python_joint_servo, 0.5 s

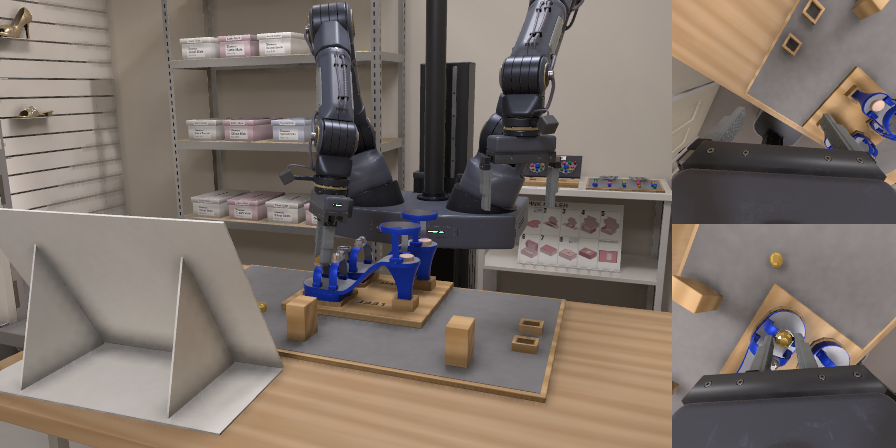R joints -32 49 -18 95 -19 43 84, 496 -80 889, 9 -11 -99, -76 -64 0, 31. L joints -15 15 -20 110 -18 55 35, 401 270 994, 0 0 -100, 50 -87 0, 110. Torso joints 529. Base. Camera 1524 409 1199, -89 -40 -22, -40 91 -2
right.servo_j([-0.562, 0.859, -0.315, 1.659, -0.339, 0.742, 1.460])
right.gripper.move(0.031)
left.servo_j([-0.253, 0.253, -0.354, 1.928, -0.317, 0.963, 0.612])
left.gripper.move(0.110)
torso.move(0.529)
base.move(0.000, 0.000, 0.000)

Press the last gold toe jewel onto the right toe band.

right.servo_j([-0.549, 0.829, -0.306, 1.639, -0.329, 0.791, 1.430])
